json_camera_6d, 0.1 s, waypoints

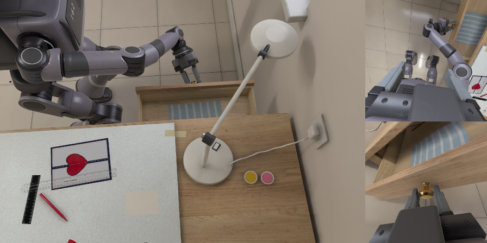R 48 -156 1308, 39 90 17, -90 33 29, 35. L -113 -457 971, 1 38 92, 6 92 -38, 94. Camera 1186, -1 -38 -92
{"right": {"position": [0.048, -0.156, 1.308], "rotation": [-0.208, 0.270, -0.940, -0.896, 0.333, 0.294], "gripper": 0.035}, "left": {"position": [-0.113, -0.457, 0.971], "rotation": [0.998, -0.062, 0.015, 0.063, 0.922, -0.381], "gripper": 0.094}}

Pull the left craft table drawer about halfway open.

{"right": {"position": [0.044, -0.207, 1.331], "rotation": [-0.189, 0.286, -0.939, -0.893, 0.348, 0.286], "gripper": 0.000}, "left": {"position": [-0.113, -0.458, 0.971], "rotation": [0.998, -0.062, 0.015, 0.063, 0.922, -0.382], "gripper": 0.094}}
